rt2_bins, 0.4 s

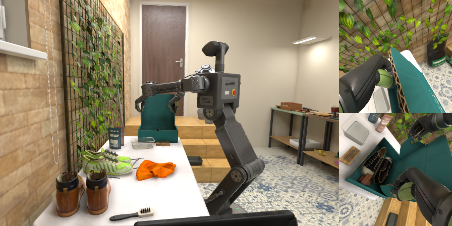R 435 28 240, 9 -27 -96, 70 70 -13, 0, tips 15 37 125, 21 51 125, 4 50 125, -12 49 121, -27 49 109. L 616 245 249, 9 -17 -98, -59 -80 9, 0, tips 15 -38 124, 21 -51 125, 4 -53 125, -13 -54 121, -28 -49 109. Base. Camera -827 1253 467, 73 -67 -13, -68 -73 2

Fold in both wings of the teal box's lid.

0 117 141 116 114 98 127 254 128 128 128 128 128 128 128 129 128 128 128 128 128 128 128 115 139 116 108 104 135 255 128 128 128 128 128 128 128 128 128 128 128 128 128 128 128 128 128 128
